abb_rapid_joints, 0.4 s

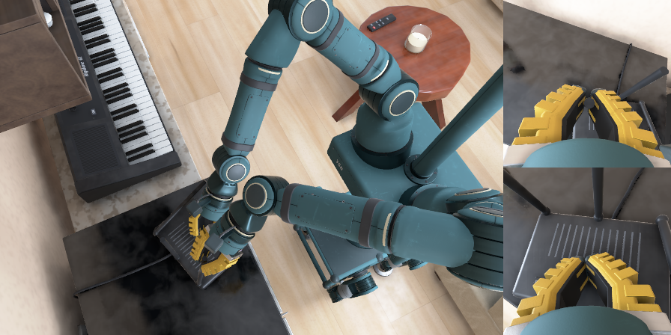R joints 2 33 10 115 9 -4 134, 611 -63 44, 58 40 -71, 57 -82 0, 0. L joints -12 31 22 104 89 -53 98, 626 28 181, 75 16 -65, 22 -98 0, 5. Torso joints 171. Camera 607 199 968, -17 -36 -92, -91 42 0
T_ROB_R: MoveAbsJ [1.7,33.0,10.0,114.6,9.2,-3.5,134.1], vmax, fine, tool0;
T_ROB_R: g_MoveTo 0.0;
T_ROB_L: MoveAbsJ [-11.8,31.2,21.7,104.3,88.8,-52.7,97.5], vmax, fine, tool0;
T_ROB_L: g_MoveTo 4.6;
Set_torso [171.3];

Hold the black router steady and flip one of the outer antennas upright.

T_ROB_R: MoveAbsJ [1.9,33.8,10.2,114.2,9.1,-3.7,134.0], vmax, fine, tool0;
T_ROB_R: g_MoveTo 0.3;
T_ROB_L: MoveAbsJ [-10.3,33.9,21.4,97.7,91.4,-51.5,91.3], vmax, fine, tool0;
T_ROB_L: g_MoveTo 32.3;
